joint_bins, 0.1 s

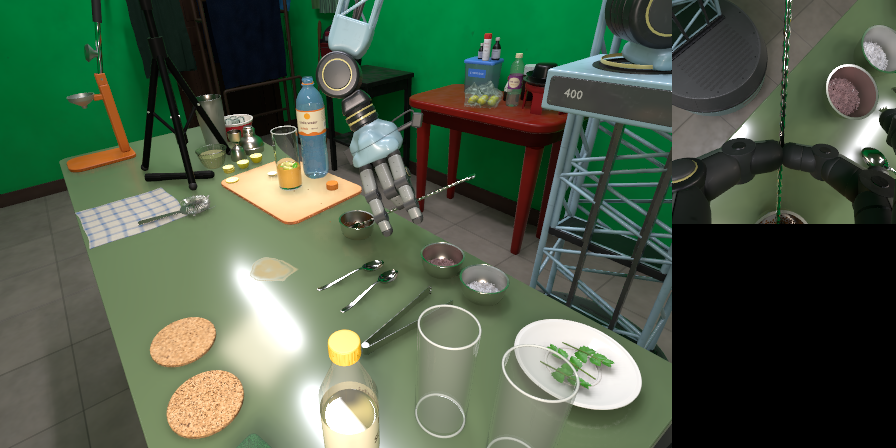R joints 46 45 17 116 9 47 -78, 500 -173 81, -19 48 -86, 78 60 16, 0, tips 0 -12 159, 30 95 176, 0 7 160, -30 95 176. Torso joints 578. Camera 1013 353 475, -47 -72 -51, -82 57 -7

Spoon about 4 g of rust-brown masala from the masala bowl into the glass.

127 125 128 139 127 105 127 0 128 128 128 128 128 128 128 128 128 128 128 128 128
